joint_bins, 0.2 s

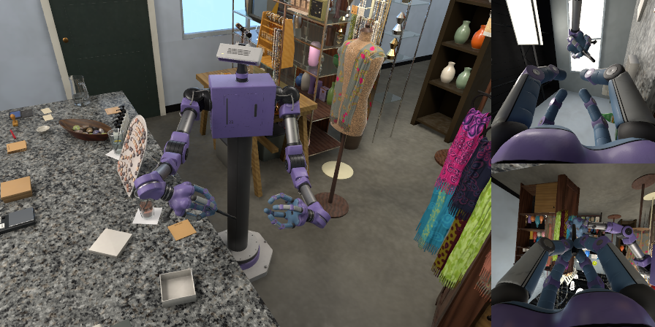R joints 69 16 40 129 -149 -71, 751 -224 254, -4 85 -53, -79 30 54, 8, tips 0 -12 179, 15 0 179, 0 15 178, -12 0 178. L joints 34 1 57 146 -99 -24, 712 34 187, 15 -90 42, -56 -42 -71, 44, tips 0 32 179, 31 0 178, 0 -32 179, -32 0 179. Camera 1825 -284 1209, -81 14 -57, 16 99 3

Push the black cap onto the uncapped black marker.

133 121 128 101 122 130 0 128 128 128 128 128 128 128 128 128 128 128 128 110 141 153 132 147 122 58 128 128 128 128 128 128 128 128 128 128 128 128
